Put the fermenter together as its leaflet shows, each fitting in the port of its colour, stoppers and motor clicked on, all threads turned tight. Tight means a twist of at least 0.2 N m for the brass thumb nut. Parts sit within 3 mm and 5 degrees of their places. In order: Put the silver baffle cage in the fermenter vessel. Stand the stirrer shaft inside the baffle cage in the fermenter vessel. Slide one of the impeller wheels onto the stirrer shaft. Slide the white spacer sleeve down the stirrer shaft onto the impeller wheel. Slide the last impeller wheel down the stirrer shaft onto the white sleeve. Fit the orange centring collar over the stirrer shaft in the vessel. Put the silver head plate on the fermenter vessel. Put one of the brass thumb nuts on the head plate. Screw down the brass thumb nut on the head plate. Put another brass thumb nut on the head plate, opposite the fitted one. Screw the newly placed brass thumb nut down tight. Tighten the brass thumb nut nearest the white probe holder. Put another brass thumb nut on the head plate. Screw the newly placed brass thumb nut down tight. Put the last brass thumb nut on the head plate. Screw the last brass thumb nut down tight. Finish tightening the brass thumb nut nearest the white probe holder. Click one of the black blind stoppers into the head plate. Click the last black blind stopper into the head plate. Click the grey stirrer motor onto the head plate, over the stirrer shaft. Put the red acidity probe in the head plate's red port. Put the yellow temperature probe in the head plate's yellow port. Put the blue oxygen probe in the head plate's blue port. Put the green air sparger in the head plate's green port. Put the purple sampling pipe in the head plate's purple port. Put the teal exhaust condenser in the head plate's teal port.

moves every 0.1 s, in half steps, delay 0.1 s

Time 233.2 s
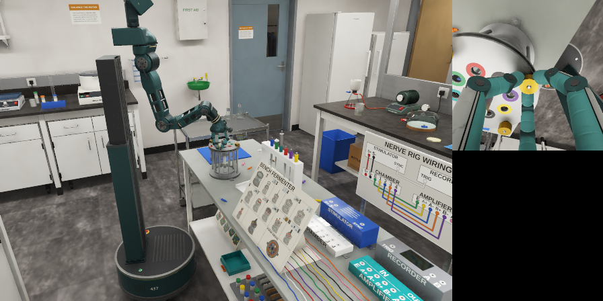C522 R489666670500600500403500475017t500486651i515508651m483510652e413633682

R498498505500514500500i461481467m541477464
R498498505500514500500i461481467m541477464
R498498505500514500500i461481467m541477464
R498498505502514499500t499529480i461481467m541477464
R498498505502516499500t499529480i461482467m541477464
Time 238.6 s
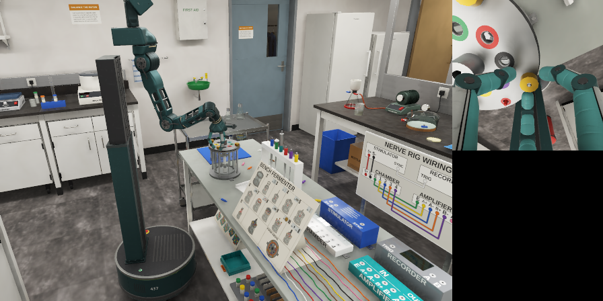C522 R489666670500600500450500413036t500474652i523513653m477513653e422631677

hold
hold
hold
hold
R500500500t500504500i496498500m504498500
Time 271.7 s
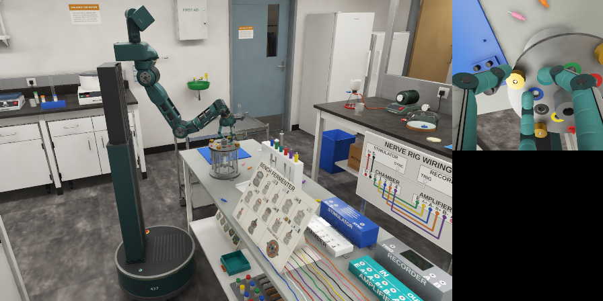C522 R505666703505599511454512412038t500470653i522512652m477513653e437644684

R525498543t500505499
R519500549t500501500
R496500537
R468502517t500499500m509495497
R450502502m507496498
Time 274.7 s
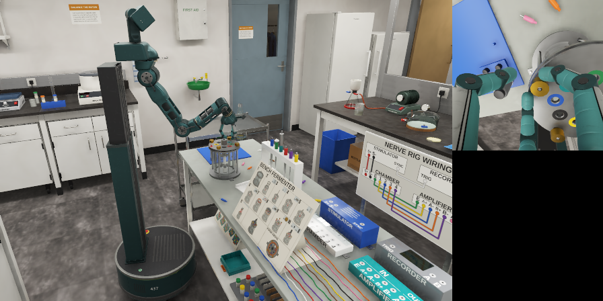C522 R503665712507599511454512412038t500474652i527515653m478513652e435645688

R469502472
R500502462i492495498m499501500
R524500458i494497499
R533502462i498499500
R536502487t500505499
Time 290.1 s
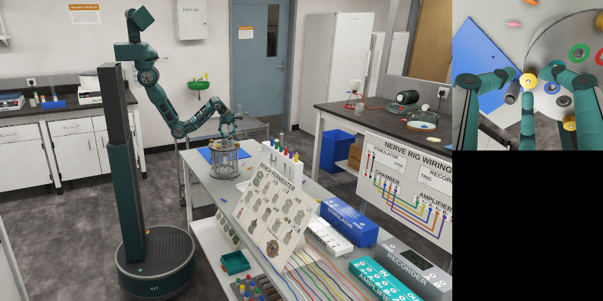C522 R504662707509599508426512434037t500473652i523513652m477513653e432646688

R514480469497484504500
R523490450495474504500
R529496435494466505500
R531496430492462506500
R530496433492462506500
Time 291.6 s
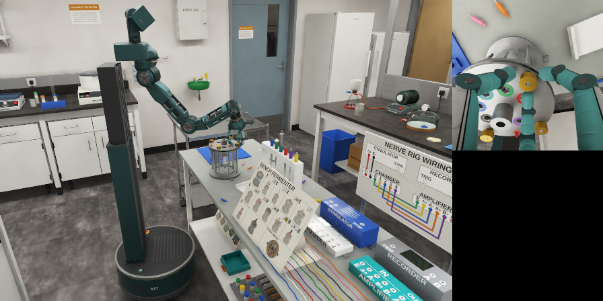C522 R515666681500600500465500406037t500473652i523513652m477513653e449635676

hold
hold
R503500501
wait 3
Rt500505500i496498500m505497500
hold
Rt500505500i496498500m505497500
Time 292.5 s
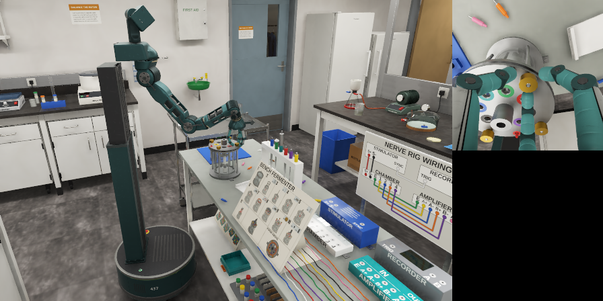C522 R515666681500600500465500406030t500477653i521512652m480511653e449634676

Rt500505500i496498500m505497500
Rt500505500i496498500m505497500
Rt500505500i496498500m501499499
Rt500505500i499500500
Rt500510495i486492493m516491492
Rt500521488i473485482m530483481
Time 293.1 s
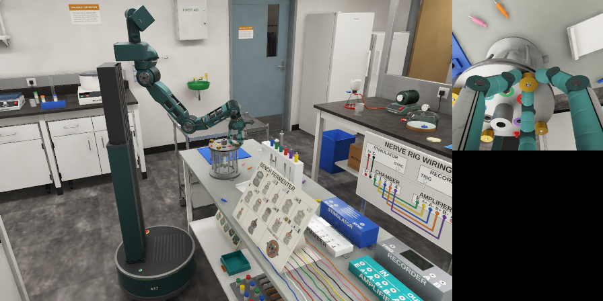C522 R515666681500600500465500406022t500483653i518510653m482510653e449634676

Rt500524485i469482477m534481476
Rt500525484i468482476m534480474
Rt500527482i466481473m537479470
R500498500500506500500t500530479i463479468m540477465
R500498500500522500500t500531478i462478466m541476463
R500498500502534499500
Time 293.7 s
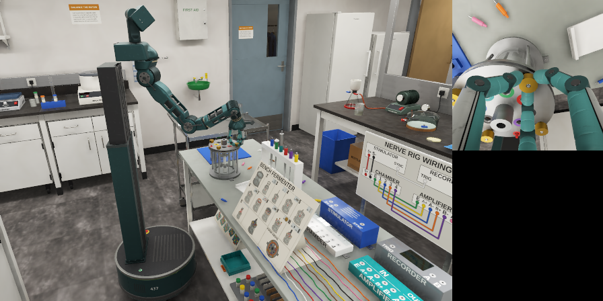C522 R515666681500600500462499407018t500485651i516509652m484509652e449635677

R500498500502540499500
R500498500500542500500
R503498501499542498500
R502498499499542498500m539478465
R503498496499542498500
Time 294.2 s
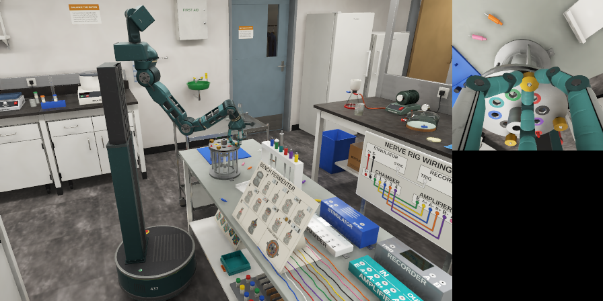C522 R515666682500600500432500426017t500486651i517510652m486508652e445638679

R500498496500542500500t500529480
R500498496500542500500
R500498496500538500500
R500498496500528500500
R498498496500520500500
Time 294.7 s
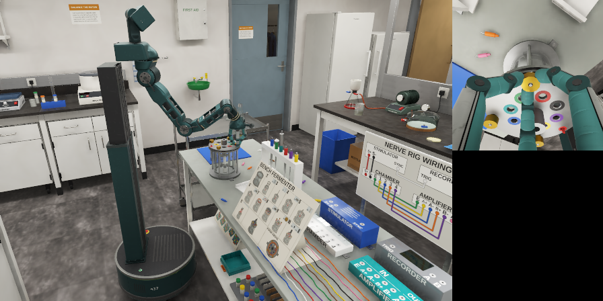C522 R515666682500600500412500453017t500486650i518510652m486508652e442640681

R497498495499518498500t500528481i459477465m539479466
R497498495500518500500i459477465m539479466
R497498495500516500500i459477465m539480466
R497498495500516500500i459477465m539480466
R497498495500516500500i459477465m539480466
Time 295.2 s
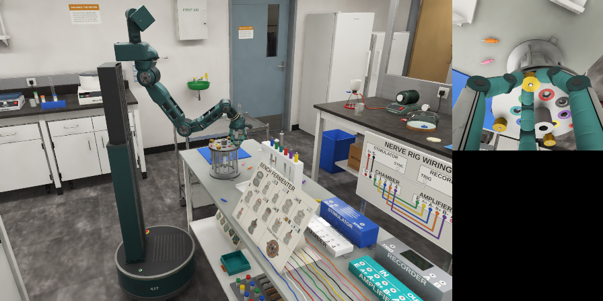C522 R515666682500600500407500464017t500486650i518510652m486508652e441641682

R497498495500518500500i459477465m539480466
R497498495500518500500i459477464m539480466
R497498495500518500500i459477464m539480466
R497498495500516500500i459477464m539481466
R496498495500514500500i459477464m539481466
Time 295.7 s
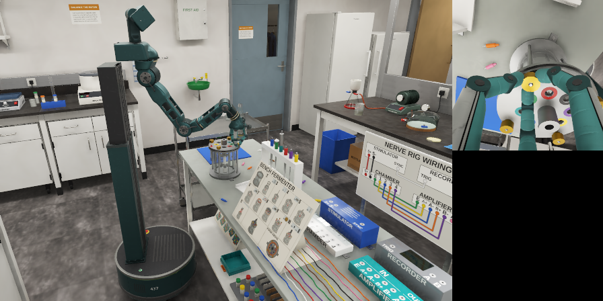C522 R515666682500600500403500476017t500486650i518510652m486508652e441641683

Ri459477464m539481466
R496498495500508500500t501528481i458477464m539481466
Rt501528481i458477464m539481466
Rt501528481i458477463m540482466
Rt501528481i458477463m540482466
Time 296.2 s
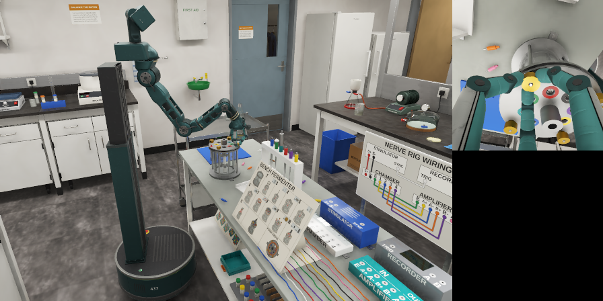C522 R515666682500600500402500480017t500486650i518510652m487508652e441641683

Rt501528481i458477463m540482466
Rt501528481i458477463m540482466
Rt501527481i458477463m540482466
Rt501527482i458477463m540482466
Rt501527482i458477463m540482466
R497498499500500500500t501527482i458477463m540482466
Rt501527482i458477463m540483467
Rt501527482i458477462m540483466
Rt501527482i458477462m540483466
R498500501500500500500t501527483i458477463m540483467
Rt501527483i458477463m540483467
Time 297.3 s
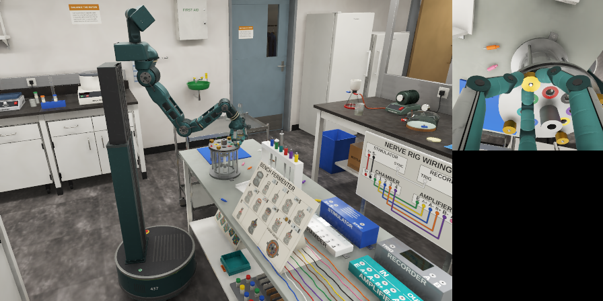C522 R515666682500600500402500478017t500486650i518510652m487508652e441641683

Rt501526483i458477463m540483467
Rt501526482i458477462m540483467
Rt501522487i464480472m533484476
R498498496500506500500t500509496i484491492m514494493
R497498495500510500500t500499500i500500501m500500501
Rt500499500i501500500m499500500
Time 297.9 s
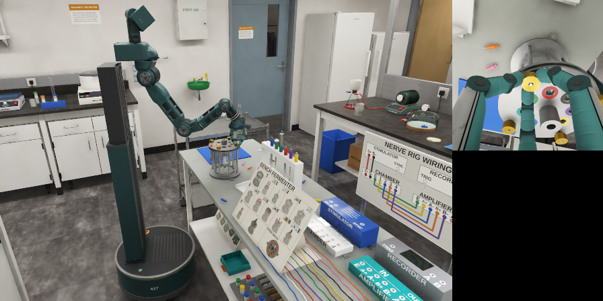C522 R515666682500600500402500478018t500485651i519511652m486508652e441641683

Rt500499499i501501499m499501499
R498500496t500499499i501501499m499501499
Rt500496499i504502499m495503499
Rt500493500i505503500m493504499
Rt500491501i502501500m493504500
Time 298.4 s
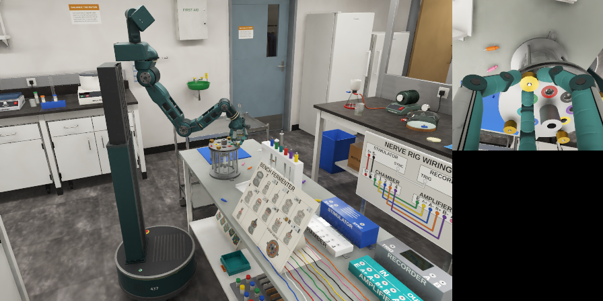C522 R515666681500600500402500481027t500480651i522513652m482510652e441641683

Rt500495502m496502501
Rt500498501
hold
R500498500
R500484500
R499466503
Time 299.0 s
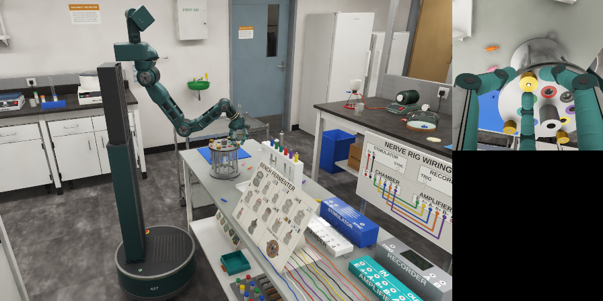C522 R515665681500600500402500481037t500474652i523513652m477513653e441641683

R493460514500496500500
R488464530501488502500
R477470555501478502500
R468476577500468500500
R462488589500464500500
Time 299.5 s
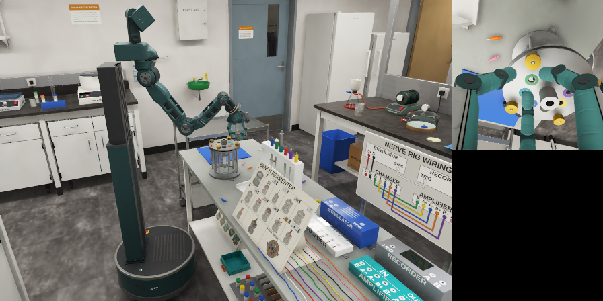C522 R511656690500600500405500470037t500474652i523513652m477513653e443640686

R461498591500462500500
R462510589501462502500
R464520588501462502500
R463534586501462502500
R465544585500462500500
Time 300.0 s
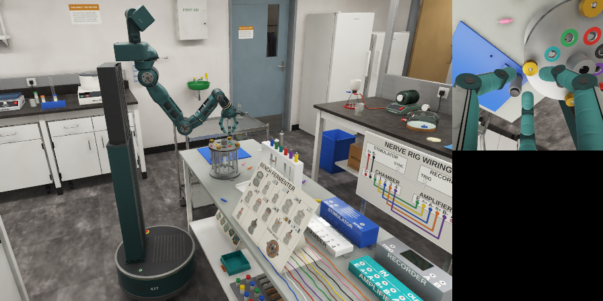C522 R501658713500600500421500439036t500474652i523513652m477513653e437643695

R464556583502464499500
R467564580502466499500
R469570574501466502500
R469574570501468502500
R472578566502470499500
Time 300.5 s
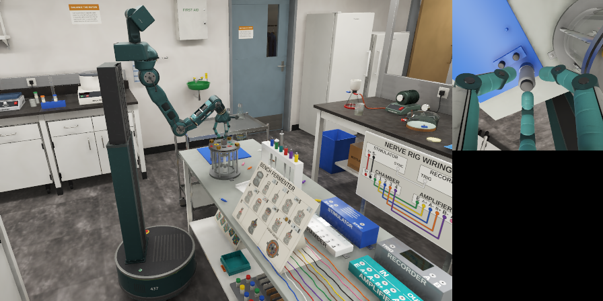C522 R493674735500600499445499417036t500474652i523513652m477513653e427647700

R473582564502472499500
R476580558502474499500
R479578550502478499500
R487564533502486499500
R493546514
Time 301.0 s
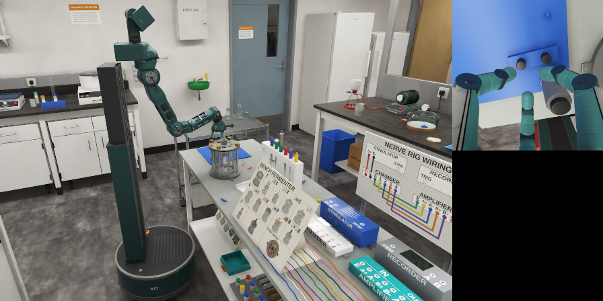C522 R486695750500600499466499406036t500474652i523513652m477513653e423648702

R499524503
R500508500
hold
hold
R500508500m501500500
